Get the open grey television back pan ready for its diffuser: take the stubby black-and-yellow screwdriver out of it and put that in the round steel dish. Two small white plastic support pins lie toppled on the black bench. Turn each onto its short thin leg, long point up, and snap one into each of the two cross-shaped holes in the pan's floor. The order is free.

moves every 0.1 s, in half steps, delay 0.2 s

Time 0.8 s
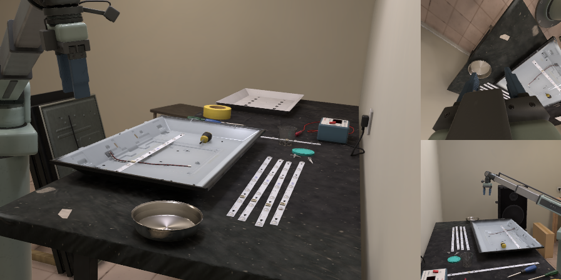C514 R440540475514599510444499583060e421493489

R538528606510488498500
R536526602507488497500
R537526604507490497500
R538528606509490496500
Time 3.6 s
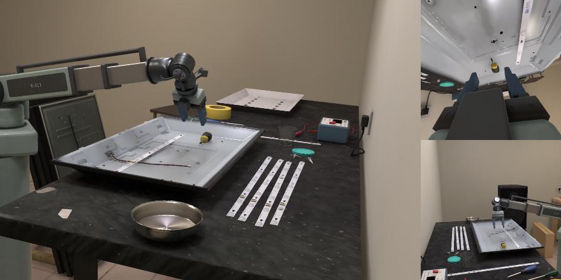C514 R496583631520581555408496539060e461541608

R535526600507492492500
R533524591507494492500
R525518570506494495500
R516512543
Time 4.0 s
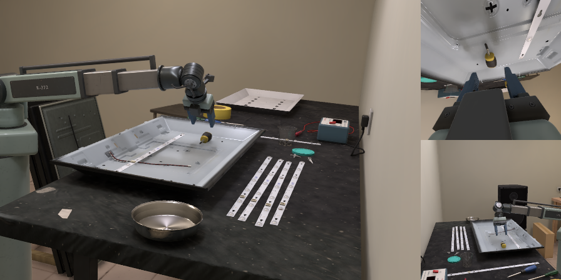C514 R503588652521577560406499533060e467548624

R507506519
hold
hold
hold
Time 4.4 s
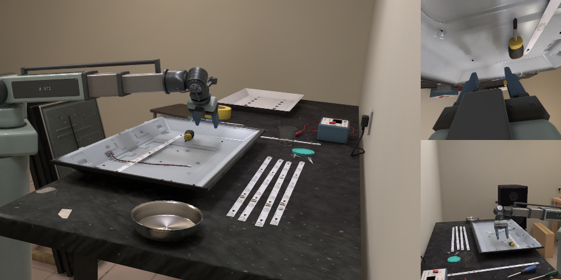C514 R505590658520576562405500532060e469550628

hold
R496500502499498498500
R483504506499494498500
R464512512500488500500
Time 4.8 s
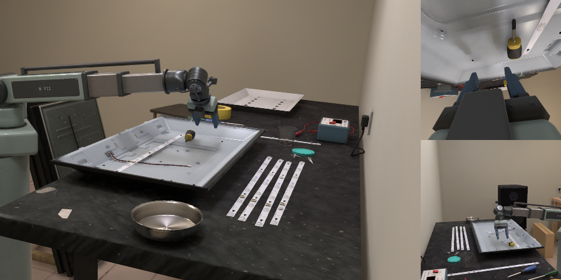C514 R505590658520576562405500532060e469550628

R439522521498482501500
R427530529498478501500
R445540530498484501500
R477550526500492500500
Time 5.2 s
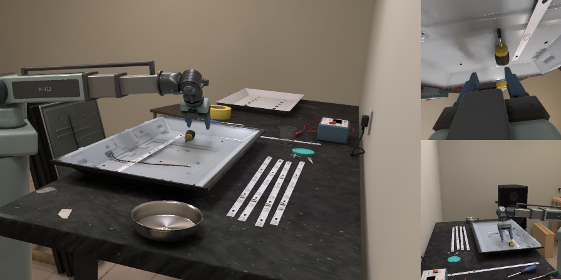C514 R493594662513576563402500520060e462553631

R495544518
R501530506
R501516502
hold
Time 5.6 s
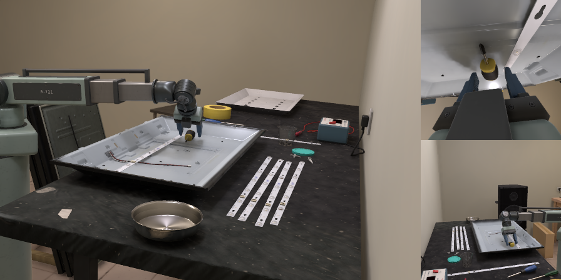C514 R490602666511576564401500516060e460560634

hold
R500500500500500500466
hold
hold
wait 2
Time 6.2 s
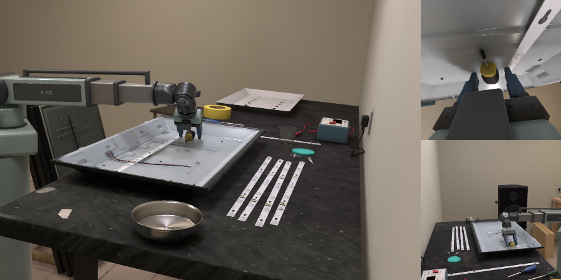C514 R490604666511576564401500516060e460562634

hold
hold
hold
hold
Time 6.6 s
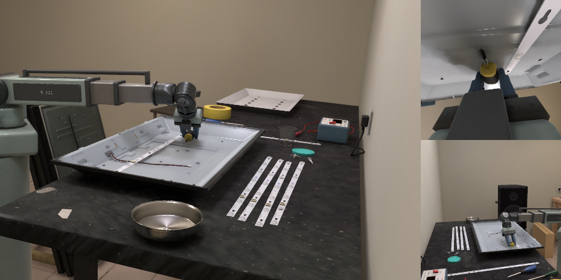C514 R490604666511576564401500516035e460562634

hold
R500476496498502501500
R503452488497504503500
R505436463494514507500
R507432433490524511500
R507444409486530513500
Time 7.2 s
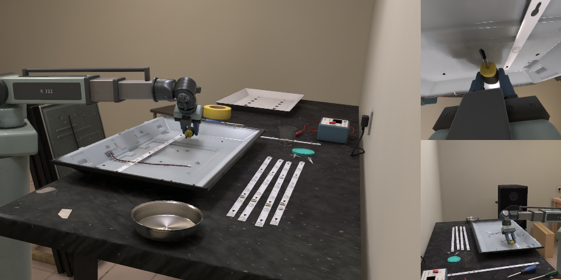C514 R491597664511578562402499519035e460553632

R509462395486532513500
R508484388487534510500
R508498384487534510500
R507504387486532509500
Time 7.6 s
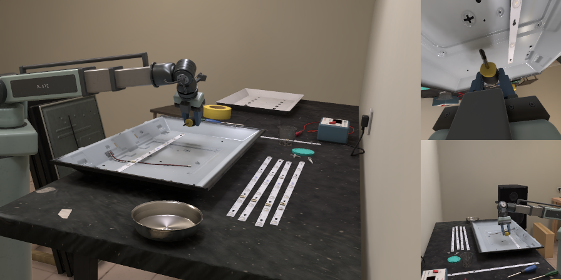C514 R492587647516583553407493537035e459544623

R508504384488534508500
R505504381488534508500
R505504381489534505500
R507504380489534505500
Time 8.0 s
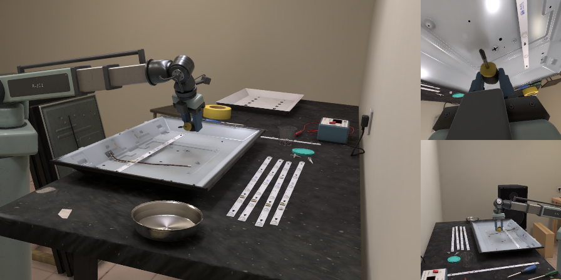C514 R494587623522589541420492560035e458541608

R506504383490534502500
R506502383490534502500
R503502386492534502500
R504502384491534500500
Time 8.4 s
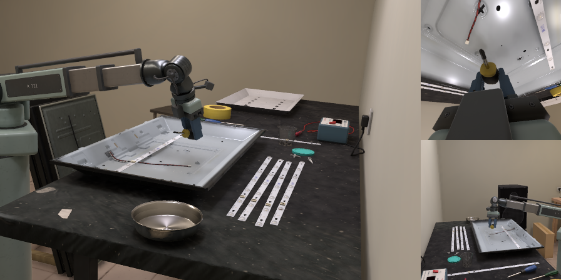C514 R495588594528592527441495580035e457540588

R504500384491534500500
R503500382493536499500
R502500385494534496500
R502498385493534494500
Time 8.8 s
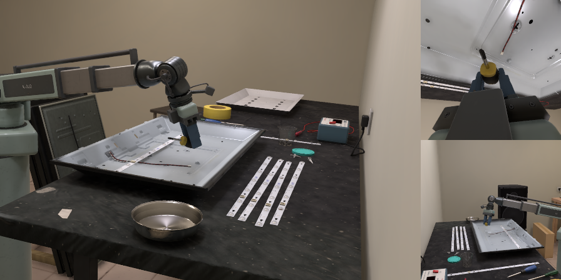C514 R496588569533593514463500593035e456539572

R501498383493534494500
R500498381495534494500
R498498382495534494500
R498498384494534492500
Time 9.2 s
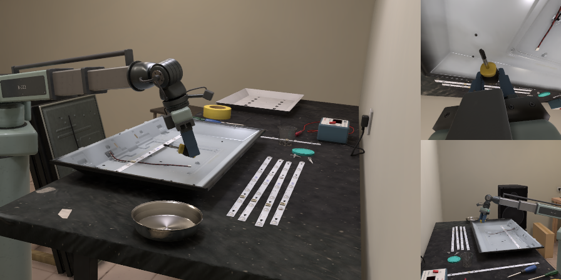C514 R496588544538592501487504599035e454540556

R498496384495532489500
R498496382497532488500
R498496384497532488500
R497496383496532486500
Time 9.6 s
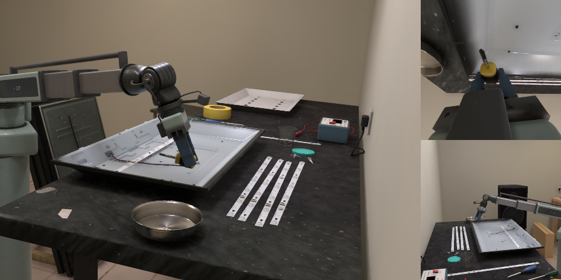C514 R495587518543589488512507599035e452540540

R496494385496532486500
R494498382498534486500
R495506383499532483500
R492516387499530483500
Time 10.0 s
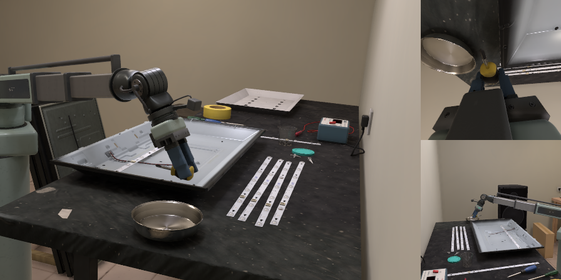C514 R495586494547585476536507593035e450542523

R493522400499528483500
R495522423498522486500
R496520449498516490500
R497510475
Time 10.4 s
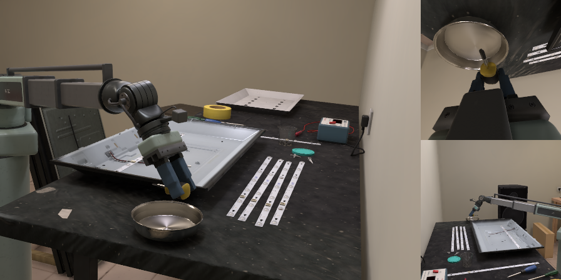C514 R493590471551578465556501583035e448549509

hold
R501498502500500500500
hold
R501504502
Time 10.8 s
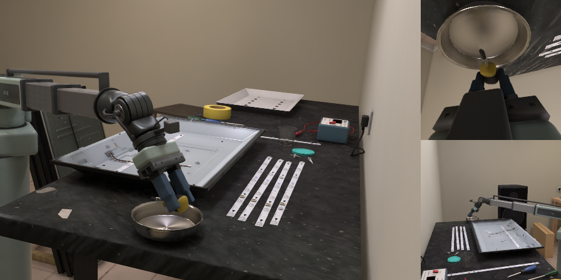C514 R493592466551576461560500580035e447551507

R501518502
R501534502
R499544503
R498542501
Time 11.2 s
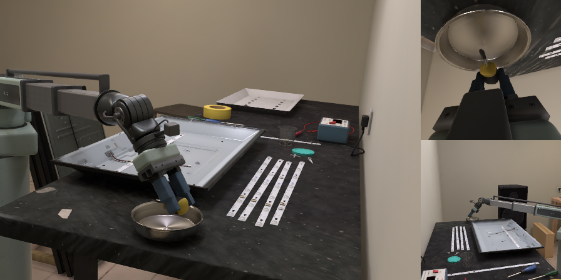C514 R493596466552576461560500580035e447554507

R500532500
R500522500
hold
R500502500
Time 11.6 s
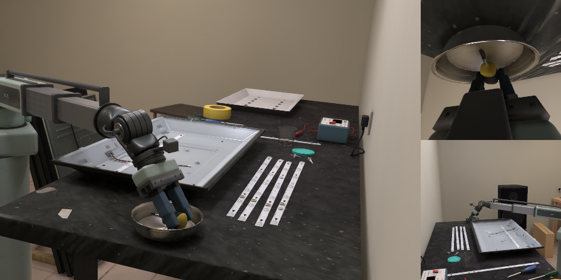C514 R493602466552576461560500580035e447560508

hold
hold
R500500500500500500515
hold
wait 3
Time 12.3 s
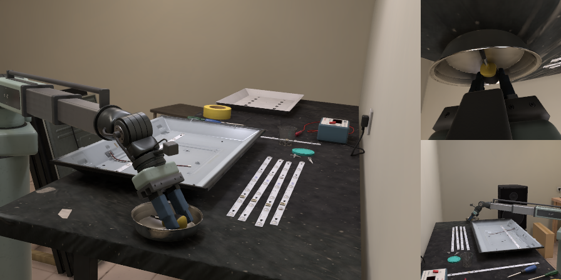C514 R493603466552576461560500580036e447561508

hold
R497488503
R494468507
R500452524495494504474
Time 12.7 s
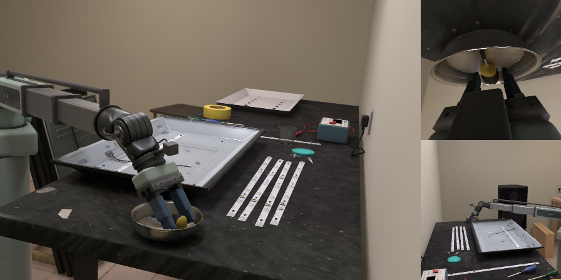C514 R493603466552576461560500580050e447561508

R518446549490486511500
R534454568483480516500
R544472577481476520500
R551486582481472520500
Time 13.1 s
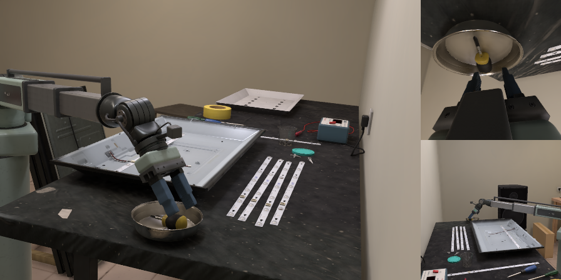C514 R494594472551577461556505583050e449553513

R552494580481472520500
R553496581481474522500
R551498582481474522500
R554498583483472521500
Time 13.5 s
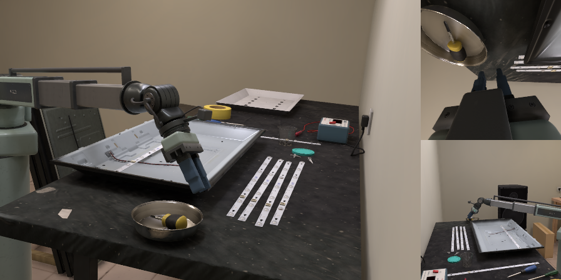C514 R504590489547578459537525590024e459548529

R552498580483474521500
R554498583483474521500
R554498583483472521500
R555496582483472521500
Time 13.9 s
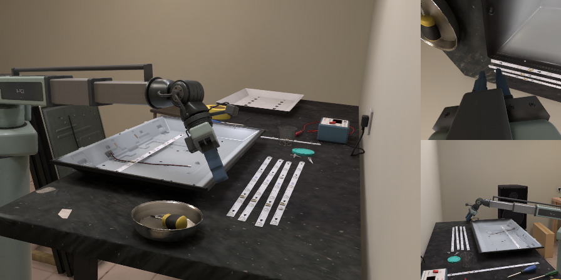C514 R515590506542580457514541590024e471547546

R555496581484474523500
R553498581484474523500
R555498582484472523500
R553496581486472522500
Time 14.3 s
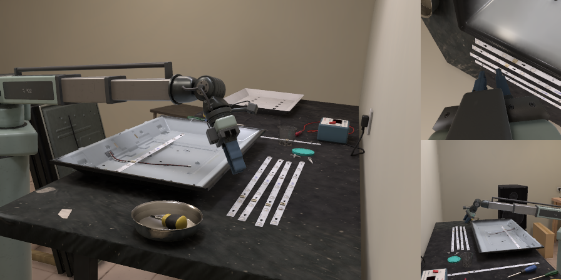C514 R528589526537581454485553583024e487546567

R555496581486472522500
R556496584486472522500
R555496582486472522500
R555496582487472524500
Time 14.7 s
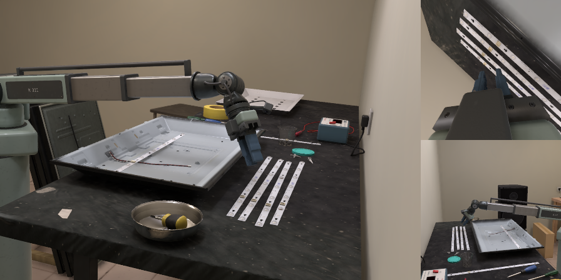C514 R539588541534582453463557573024e497545579

R555498581489474523500
R558498583489472523500
R555496582489472523500
R559496585487472524500
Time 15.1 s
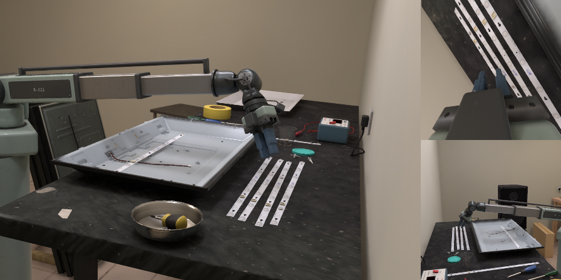C514 R552588561529582451437555555024e514544599

R558498583488472526500
R557498582489474525500
R556498584491474524500
R556498584491472524500
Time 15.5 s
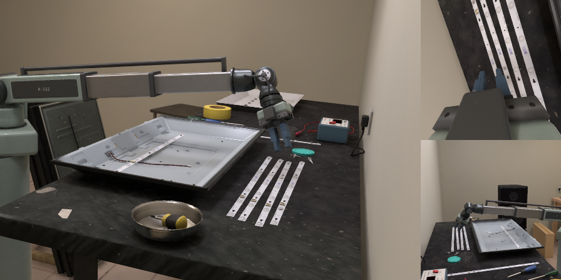C514 R565587579524582449418546535024e528543616

R559498585489472525500
R558500583489472525500
R556502584491472524500
R555506582492472526500
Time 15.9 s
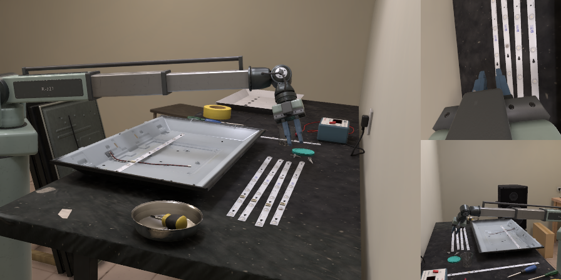C514 R575586595520582447407533516024e539542629

R554514579492474526500
R553528577492474526500
R548544570493474523500
R538550553496478520500
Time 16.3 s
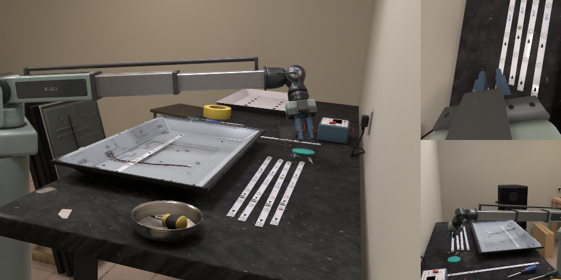C514 R589588615515582445401513493024e557545650

R523544531497486512500
R509530516498494505500
R503514505
hold
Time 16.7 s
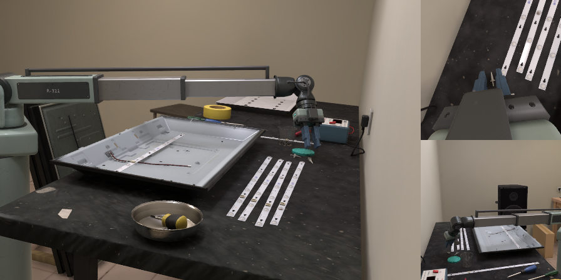C514 R595597624512582444402501479024e563552657

hold
hold
hold
R500514500
R500528500
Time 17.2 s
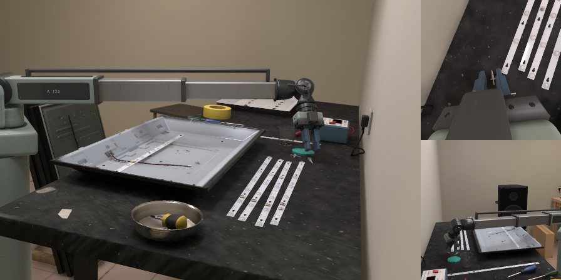C514 R596599625512582444402500479024e564554658

R499532498
R499528498
R500524500
R500520500
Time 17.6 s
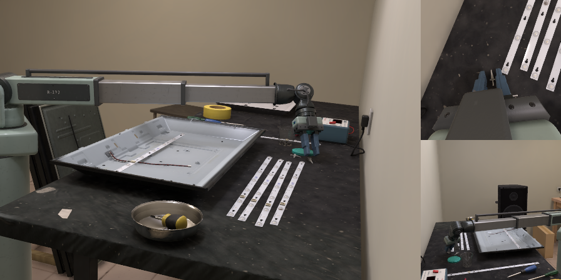C514 R596605625512582444402500479024e564559658

R500512500
hold
hold
R500498500500500500487
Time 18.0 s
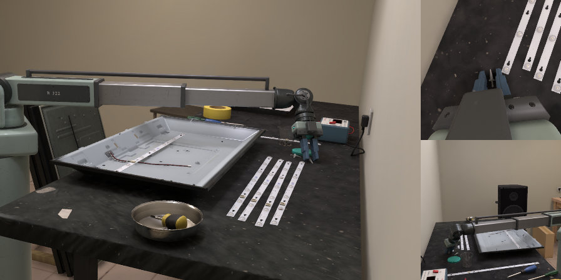C514 R596608625512582444402500479024e564562658

hold
hold
hold
hold
R500500500500500500497
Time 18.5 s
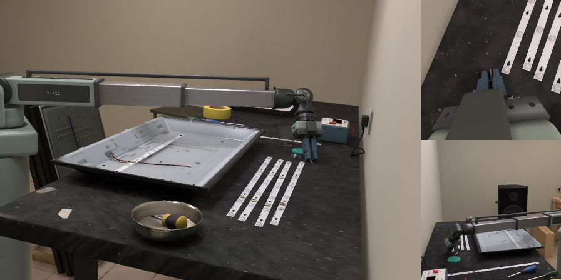C514 R596608625512582444402500479012e564562658

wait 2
R491480500
R481458498503504501500
R457438493503510501500
R438434489503516501500
R416442486502520499500
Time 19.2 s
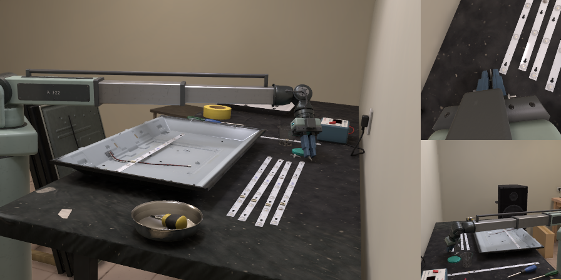C514 R594603625512582444402500480012e562558657

R403458485502522499500
R394476485503520501500
R391488482503520501500
R392496481503520501500
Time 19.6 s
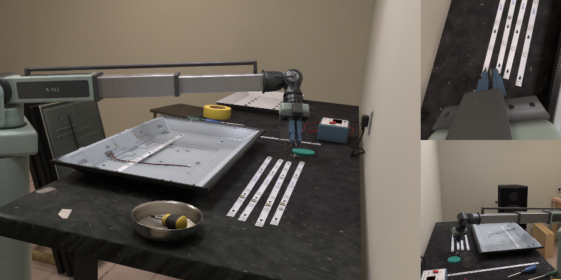C514 R574591622503583445400501495012e545545654

R391498482503520501500
R392500481501518502500
R391502482500520500500
R391500484500520500500
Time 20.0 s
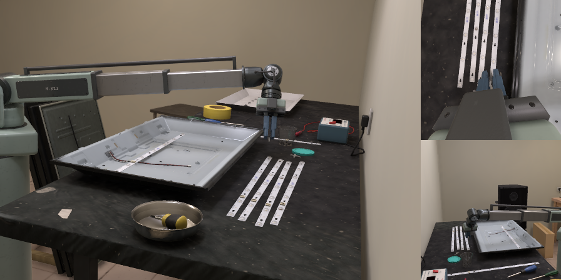C514 R551590618495585447400500509012e526544649

R391500484501520502500
R391500482499520503500
R389500483498520501500
R389500483498518501500
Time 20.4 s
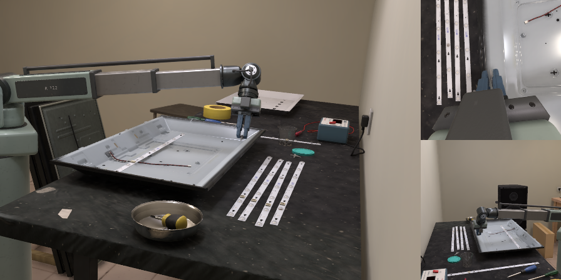C514 R530590615488585448402500522012e512545647

R391502482498518501500
R393510483496520502500
R393520483496522502500
R403538485497520503500
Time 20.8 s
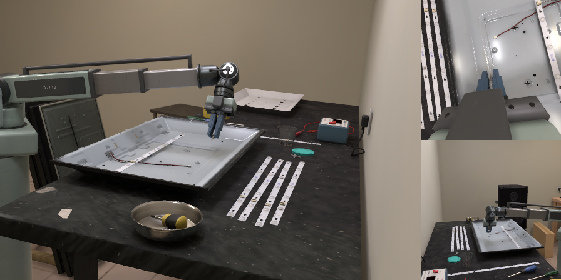C514 R507590611481584449406500535012e493546643

R417552487496518502500
R439556491498514501500
R464548494498508501500
R486534498
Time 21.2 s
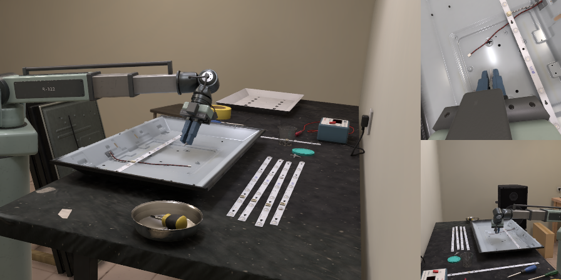C514 R484599607472582450413500550012e475556639

R496522500
R500512500
hold
hold
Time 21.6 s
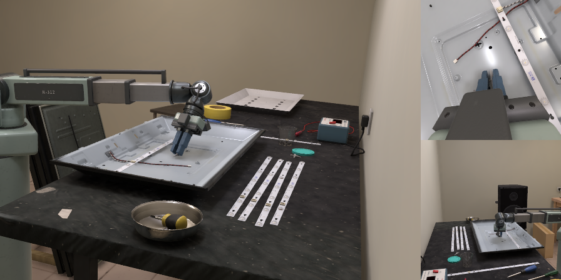C514 R481606607470582451414500552012e473561639

hold
R500500500500500500512
hold
hold
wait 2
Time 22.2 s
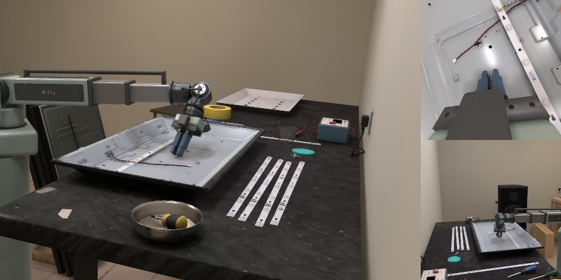C514 R481606607470582451414500552015e473561639

hold
R501498502504500498500
R501496502511500495500
R500492500517500490500
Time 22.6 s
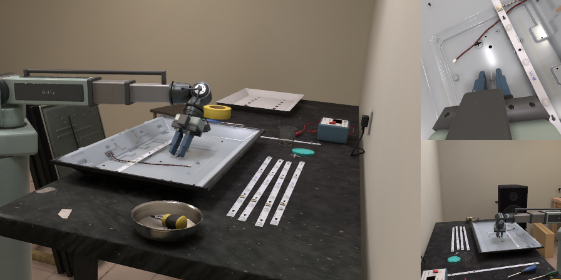C514 R481606607470582451414500552024e473561639

R501490502524500485500
R501490502529500482500
R503494501531500481500
R501498502531500481500
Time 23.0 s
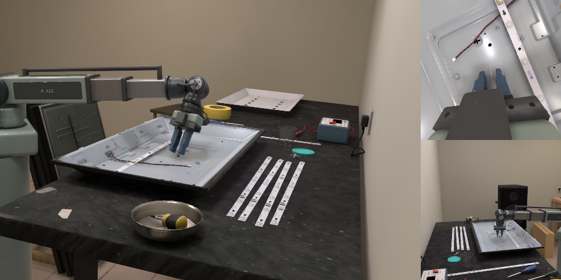C514 R481604607478590463414500552024e470556634

R501500502533500480500
R502498504533500480500
R502498504531500481500
R501498502531500481500
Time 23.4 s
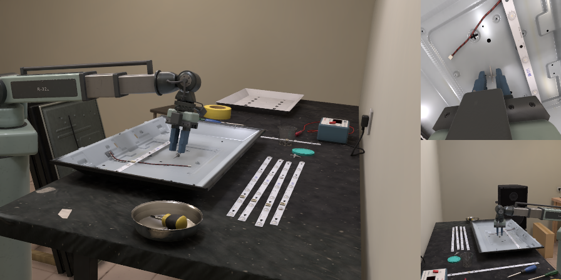C514 R481604608491599486414500552024e463551624

R500498500533500480500
R501498502531500481500
R500498500531500481500
R501500502531500481500
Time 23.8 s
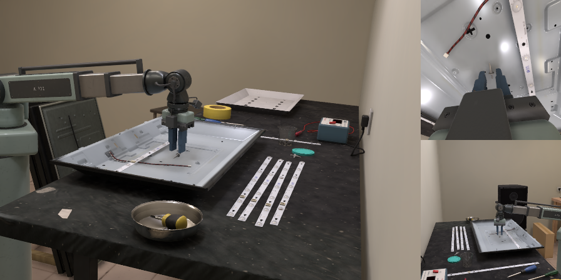C514 R481603608506599509414500552024e456550613

R500500500533500480500
R500498500531500481500
R500498500533500480500
R500498500533498480500
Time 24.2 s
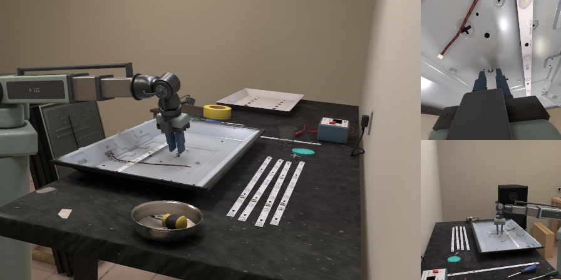C514 R482603608519593532414500552024e449552602

R500500500531500481500
R499500498531500481500
R500500500531500481500
R499498498531500481500
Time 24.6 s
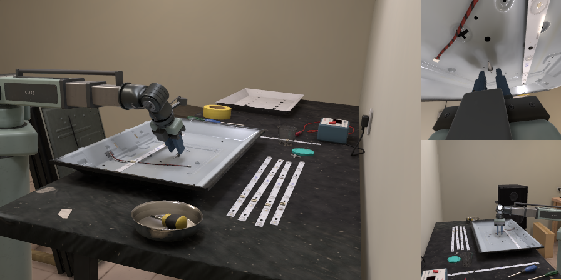C514 R482603608532577555414500551024e441560590

R499498498529500482500
R499500498526500484500
R499500498521500488500
R500500500515500493500
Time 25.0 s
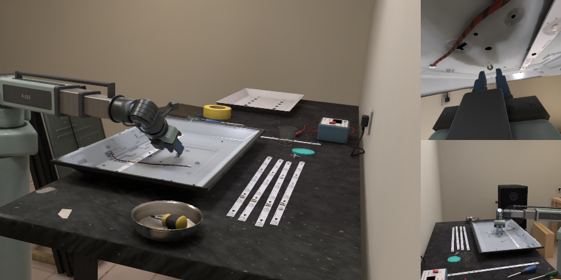C514 R482602608541561568414500551024e438567583

R500500500
hold
hold
hold
